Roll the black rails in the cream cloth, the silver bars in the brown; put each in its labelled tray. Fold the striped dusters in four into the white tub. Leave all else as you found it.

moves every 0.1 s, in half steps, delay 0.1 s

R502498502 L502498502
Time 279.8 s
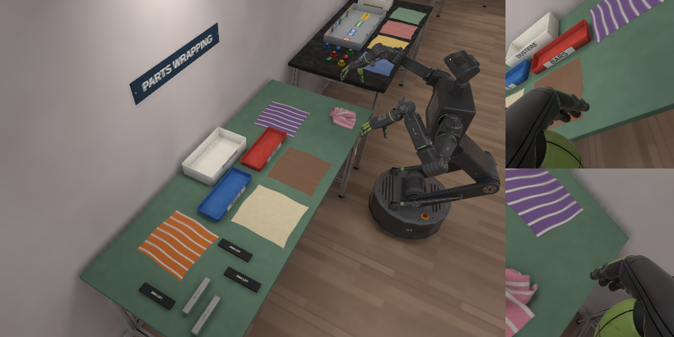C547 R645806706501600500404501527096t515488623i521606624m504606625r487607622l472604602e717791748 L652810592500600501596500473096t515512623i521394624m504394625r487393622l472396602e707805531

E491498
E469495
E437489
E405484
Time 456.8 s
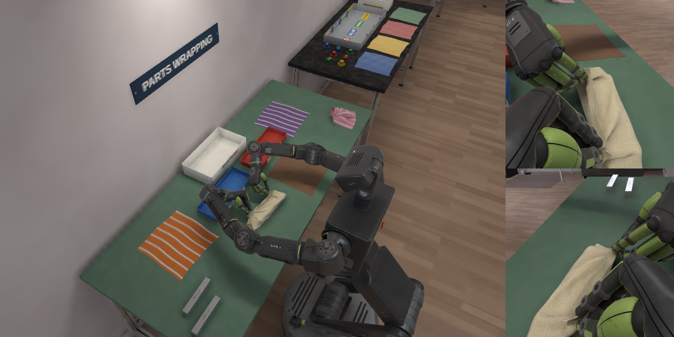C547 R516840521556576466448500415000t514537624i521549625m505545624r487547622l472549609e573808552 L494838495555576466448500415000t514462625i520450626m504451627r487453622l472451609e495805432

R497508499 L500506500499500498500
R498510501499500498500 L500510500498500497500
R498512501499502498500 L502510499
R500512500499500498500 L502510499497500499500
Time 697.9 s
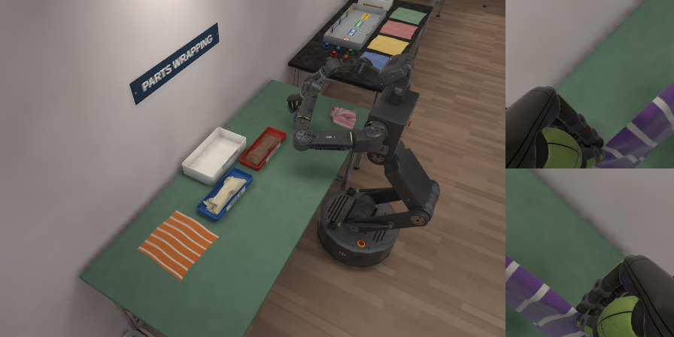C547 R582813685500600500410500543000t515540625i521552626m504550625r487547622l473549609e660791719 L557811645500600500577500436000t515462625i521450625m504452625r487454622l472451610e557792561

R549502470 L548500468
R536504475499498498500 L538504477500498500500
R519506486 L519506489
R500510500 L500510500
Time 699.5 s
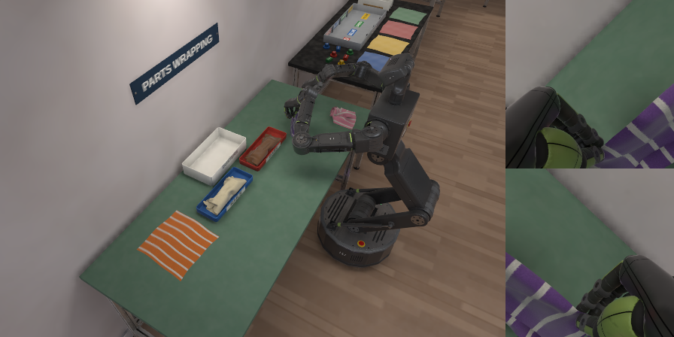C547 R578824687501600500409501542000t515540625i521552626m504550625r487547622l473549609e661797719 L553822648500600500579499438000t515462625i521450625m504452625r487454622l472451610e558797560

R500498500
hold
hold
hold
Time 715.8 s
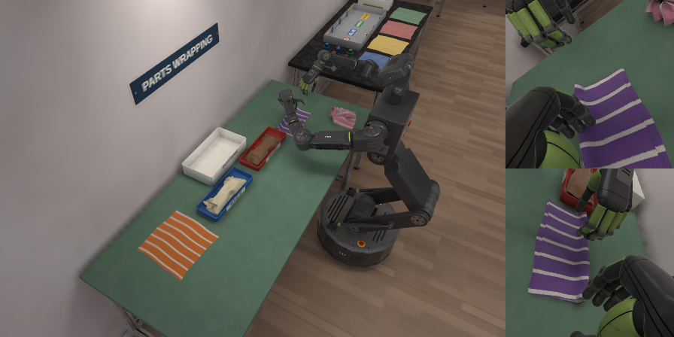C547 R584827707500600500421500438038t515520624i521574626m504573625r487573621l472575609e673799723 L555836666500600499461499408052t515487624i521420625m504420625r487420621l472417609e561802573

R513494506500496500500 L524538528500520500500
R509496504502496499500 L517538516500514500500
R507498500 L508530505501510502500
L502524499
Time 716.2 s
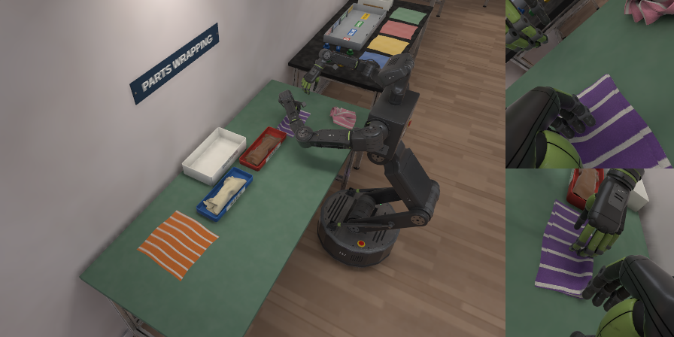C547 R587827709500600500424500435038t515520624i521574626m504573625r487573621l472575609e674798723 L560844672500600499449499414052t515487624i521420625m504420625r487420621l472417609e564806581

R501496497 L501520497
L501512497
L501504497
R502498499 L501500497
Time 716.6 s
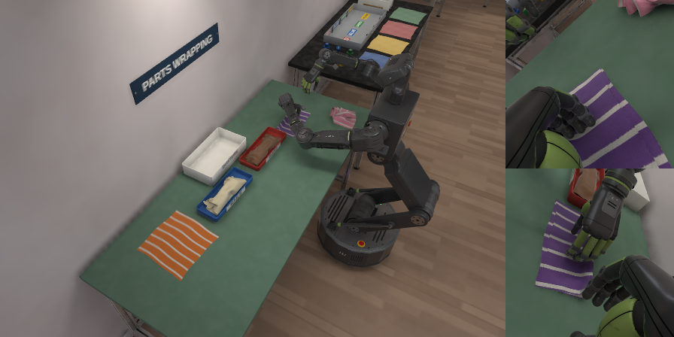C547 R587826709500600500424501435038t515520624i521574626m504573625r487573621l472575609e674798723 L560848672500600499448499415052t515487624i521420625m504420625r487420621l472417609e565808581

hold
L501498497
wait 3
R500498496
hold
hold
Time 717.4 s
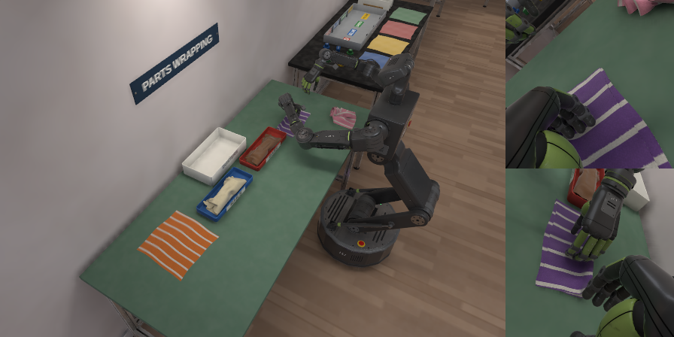C547 R587826709500600500424501436038t515520624i521574626m504573625r487573621l472575609e674798723 L560848672500600499448499415052t515487624i521420625m504420625r487420621l472417609e565808581

hold
L501500497
L501502497
L501506497
L502506496
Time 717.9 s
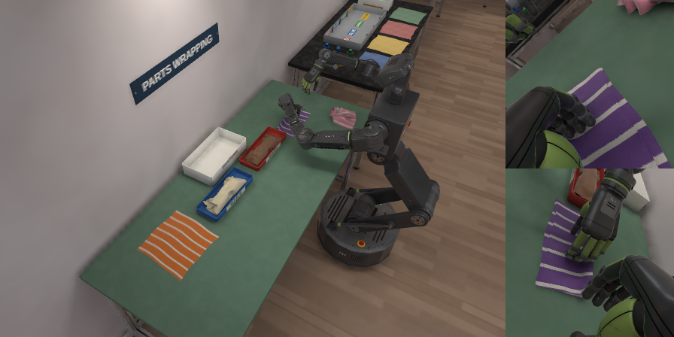C547 R587827709500600500424501435038t515520624i521574626m504573625r487573621l472575609e674798723 L560849672500600499448499415052t515487624i521420625m504420625r487420621l472417609e565808581

L502506496
L501506497
L501508497
hold
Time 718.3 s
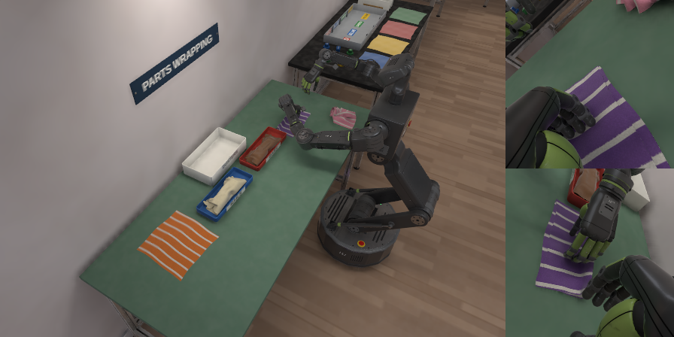C547 R587826709500600500424501435038t515520624i521574626m504573625r487573621l472575609e674798723 L560850672500600500448500415052t515487624i521420625m504420625r487420621l472417609e565809581

Li500499501m501500501
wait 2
Lm500499501
Lt500499500
Li500498500
hold
L501508497t500495500i500505500m500505500r500505500l500504500
L502508499499500498500
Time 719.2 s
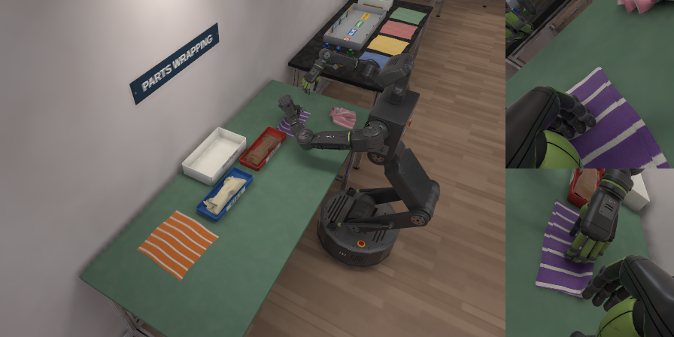C547 R587826709500600500424501435038t515520624i521574626m504573625r487573621l472575609e674798723 L560850672500600500448500415051t515487624i521421625m504420625r487420621l472417609e566809581

L502508499t500495500i500505500m500505500r500505500l500504500
L502508499t500495500i500505500m500505500r500505500l500504500
L503508501i500505500m500505500r500505500l500504500
L503508501500500500500i500505500m500505500r500505500l500504500
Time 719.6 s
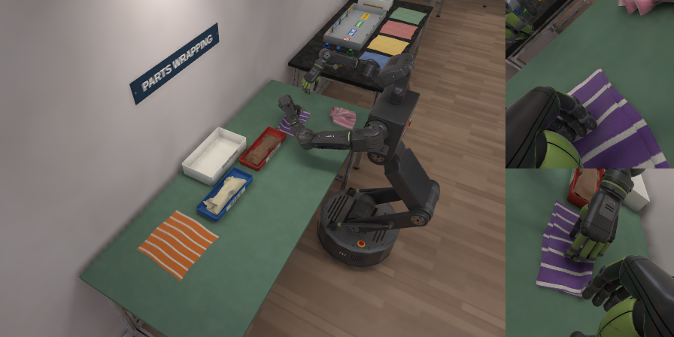C547 R587826709500600500424501435038t515520624i521574626m504573625r487573621l472575609e674798723 L560850673501600501448501415043t515484624i521426625m504426625r487425621l472422609e566809582

L502508499t500495500i500505500m500505500r500505500l500504500
L502508499i500505500m500505500r500504500l500504500
L502506499t500495500i500506500m500505500r500504500l500505500
L503506501t500494500i500506500m500505500r500504500l500505500
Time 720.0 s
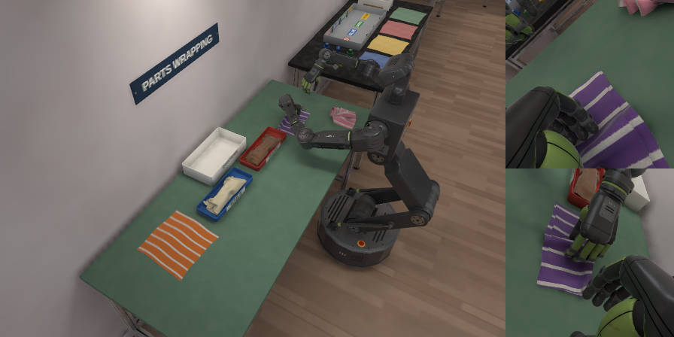C547 R587826709500600500424501435038t515520624i521574626m504573625r487573621l472575609e674798723 L561850673501600501448501415034t515481624i521431626m504432625r487432621l472427609e566809582

L503508501502500499500i500506500m500505500r500504500l500505500
L503508498t501494500i500506500m500505500r500504500l501506500
L503508498t501494500i500506500m500505500r500504500l501506500
L503506501502500499500t501493500i500506500m500505500r500504500l500506500
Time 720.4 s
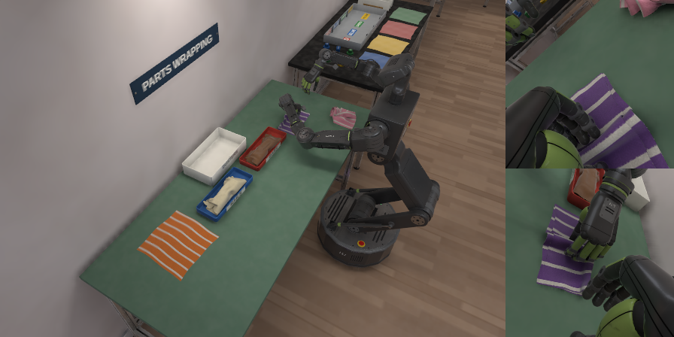C547 R587826709500600500424501435038t515520624i521574626m504573625r487573621l472575609e674798723 L561850674501600501448502415024t514477625i521438626m504438625r487437621l472434609e566810583

R501498497 L504508502t501493500i500506500m500505500r500505500l500506500
Lt500493500i500506500m500505500r500505500l500506500
L504506500502500499500t500493500i500507500m500505500r500505500l500506500
L504506500t500493500i500507499m500505500r500505500l500506500
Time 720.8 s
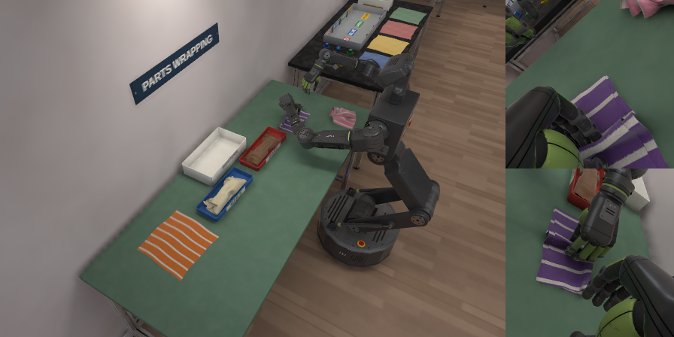C547 R587826709500600500424501435038t515520624i521574626m504573625r487573621l472575609e674798723 L562850675501600502448502415010t514470625i521446626m504444625r487443621l472442610e567810583

L503508501501500497500t501493500i500506499m500505500r500505500l500506500
L504508502502500496500i500505499m500505500r500505500l500506500
Lt501497499m500506500r500505500
L503508498t501489497i499505498m500502499r500505500
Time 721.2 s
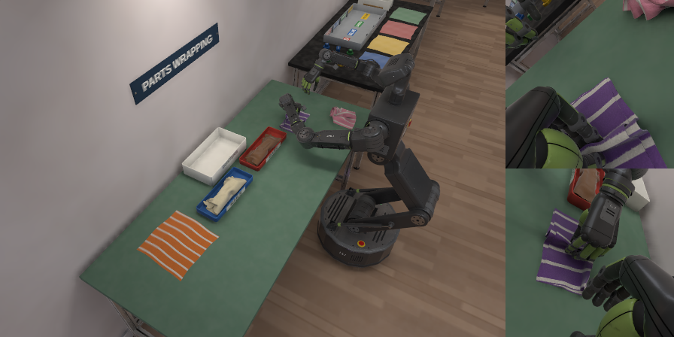C547 R587826709500600500424501435038t515520624i521574626m504573625r487573621l472575609e674798723 L562850676502600503448504415003t514467626i522450626m504449626r487448622l472449610e567810584

L502506496500500500500t502481494i498508496m500504497
Lt503475492i498510496m500504497
L501506497
L501508497
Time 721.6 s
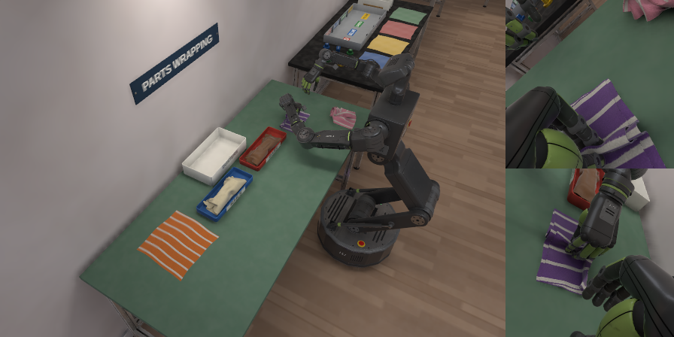C547 R587827709500600500424501435038t515520624i521574626m504573625r487573621l472575609e674798723 L562850676502600503448504415000t513467625i520452625m504451625r487453622l472451610e567810584

hold
hold
L501496497
L501482497
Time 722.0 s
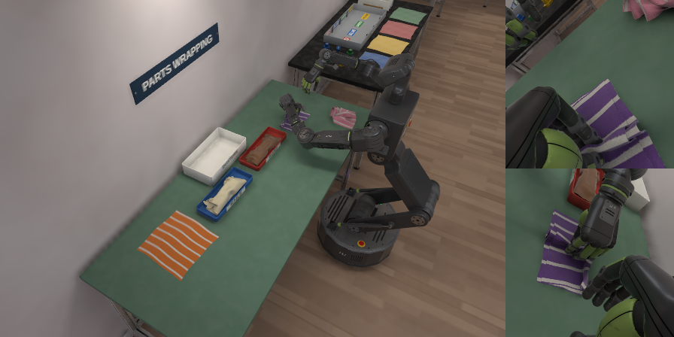C547 R587826709500600500424501435038t515520624i521574626m504573625r487573621l472575609e674798723 L562850676502600503448504415000t513466625i520451625m504451625r487453622l472451610e567810584

L501466497
L501452497
L501448497
L501448497
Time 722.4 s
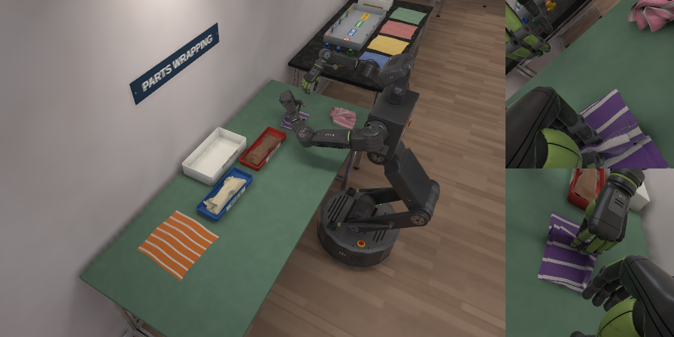C547 R587826709500600500424501435038t515520624i521574626m504573625r487573621l472575609e674798723 L562842676502600503448504415000t513466625i520451625m504451625r487453622l472451610e566807584

L501448497
L501448497500498500500
L502448496498496501500
L501450495498494501500
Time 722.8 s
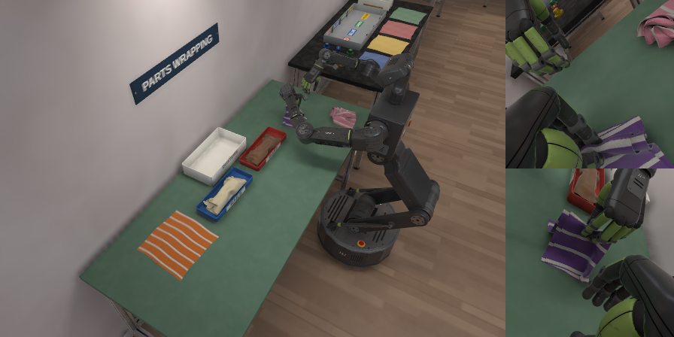C547 R587826709500600500424501435038t515520624i521574626m504573625r487573621l472575609e674798723 L562831676502600503449504414000t513466625i520451625m504451625r487453622l472451610e565802584

L501450495498494501500
L500450493497494502500e496468505
L502450492497494502500e496466500
L502452492498494501500e496468500
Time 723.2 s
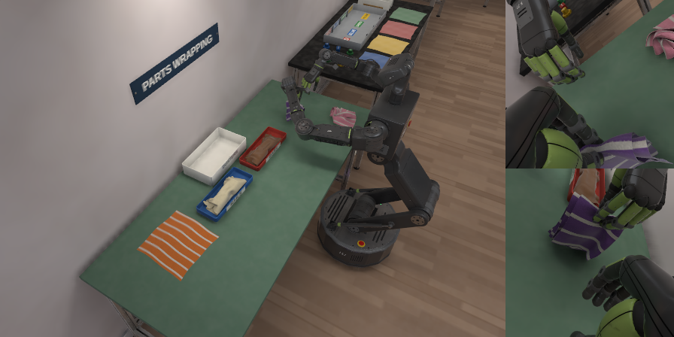C547 R587826709500600500424501435038t515520624i521574626m504573625r487573621l472575609e674798723 L562820675501600501453501412000t513466625i520451625m504451625r487453622l472451610e564796585

L500460493498496501500
L500472493498496501500
L501486495
hold
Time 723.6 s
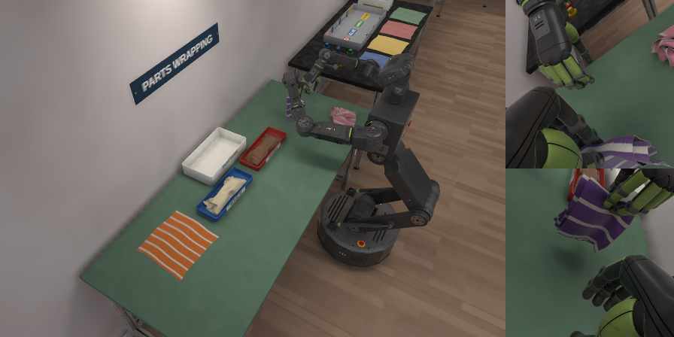C547 R587826709500600500424501435038t515520624i521574626m504573625r487573621l472575609e674798723 L563813674500600500456500410000t513466625i520451625m504451625r487453622l472451610e563791584

hold
hold
hold
hold
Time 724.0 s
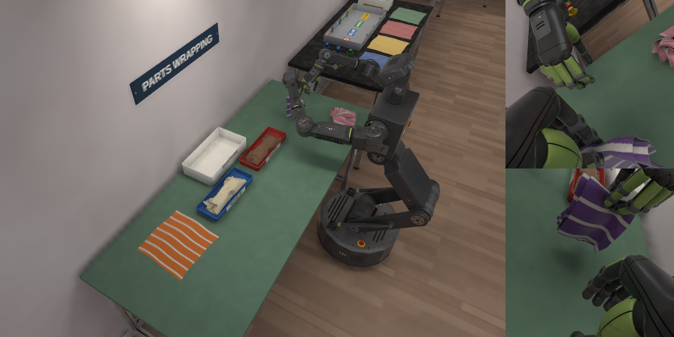C547 R587827709500600500424501435038t515520624i521574626m504573625r487573621l472575609e674798723 L562813674500600500456500410000t513466625i520451625m504451625r487453622l472451610e563791584

L500498496
hold
hold
hold
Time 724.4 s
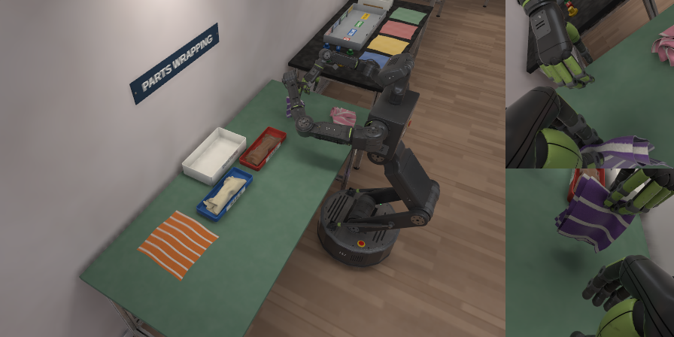C547 R587826709500600500424501435038t515520624i521574626m504573625r487573621l472575609e674798723 L562813674500600500456500410000t513466625i520451625m504451625r487453622l472451610e563791584

hold
hold
hold
hold
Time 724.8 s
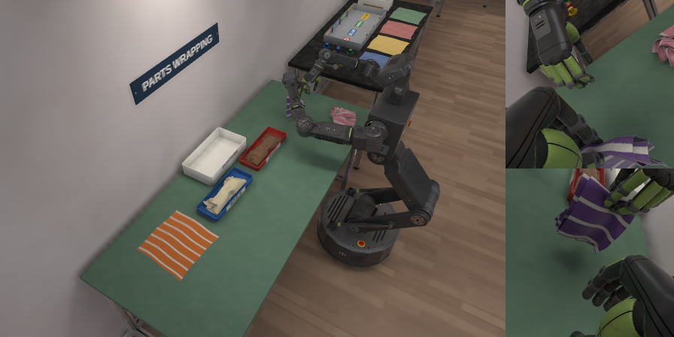C547 R587826709500600500424501435038t515520624i521574626m504573625r487573621l472575609e674798723 L562813674500600500456500410000t513466625i520451625m504451625r487453622l472451610e563791584

hold
hold
hold
L496492490500494500500
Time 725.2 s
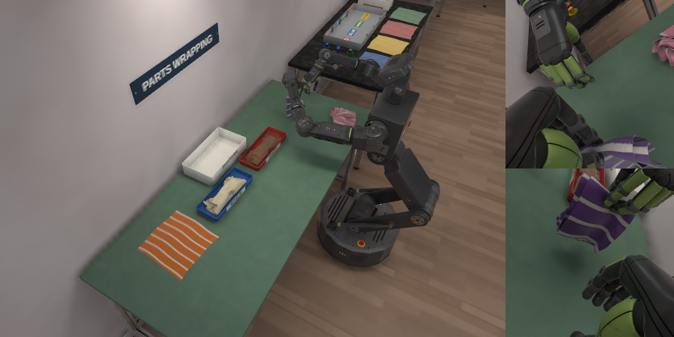C547 R587826709500600500424501435038t515520624i521574626m504573625r487573621l472575609e674798723 L562813674500600500456500410000t513466625i520451625m504451625r487453622l472451610e563791584

L492486484500484500500
L487482475500476500500
L484480470500470500500
L480480468500468500500
